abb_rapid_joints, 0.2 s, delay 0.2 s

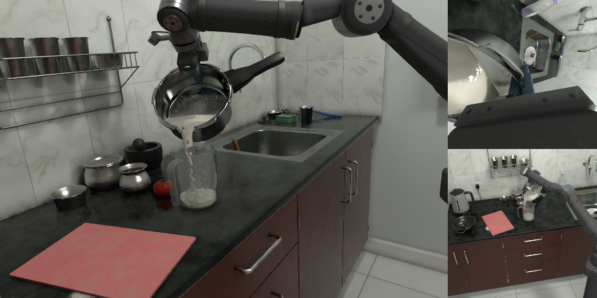R joints 11 60 21 -46 100 -3, 707 -300 475, -21 -69 -70, -20 -67 72, 3. Camera 769 630 528, -12 -95 -28, -99 15 -8
MoveAbsJ [11.4,60.0,20.7,-46.4,100.4,-3.1], vmax, fine, tool0;
g_MoveTo 2.9;

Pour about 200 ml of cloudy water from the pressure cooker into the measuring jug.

MoveAbsJ [11.2,60.5,19.0,-46.4,101.9,-3.7], vmax, fine, tool0;
g_MoveTo 0.4;
